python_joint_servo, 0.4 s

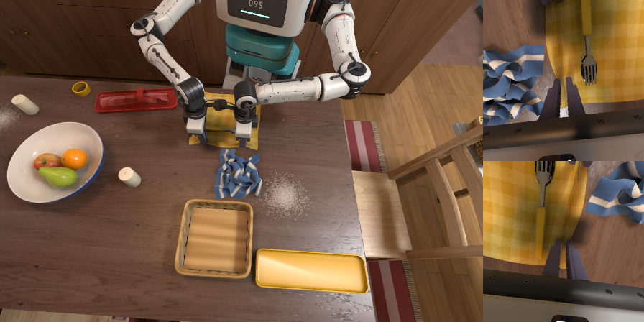R joints 82 15 -82 74 80 -93 -49, 528 -61 13, 1 0 -100, 96 29 1, 11. L joints 88 24 -91 88 88 -87 -9, 489 85 13, 0 0 -100, -96 -29 0, 12. Torso joints 233. Base. Camera 897 215 754, -41 -13 -90, -34 94 2
right.servo_j([1.424, 0.271, -1.424, 1.298, 1.403, -1.630, -0.854])
right.gripper.move(0.011)
left.servo_j([1.530, 0.416, -1.594, 1.541, 1.534, -1.526, -0.152])
left.gripper.move(0.012)
torso.move(0.233)
base.move(0.000, 0.000, 0.000)

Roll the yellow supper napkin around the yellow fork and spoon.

right.servo_j([1.421, 0.277, -1.424, 1.312, 1.406, -1.637, -0.847])
right.gripper.move(0.004)
left.servo_j([1.528, 0.417, -1.595, 1.559, 1.530, -1.525, -0.135])
left.gripper.move(0.003)
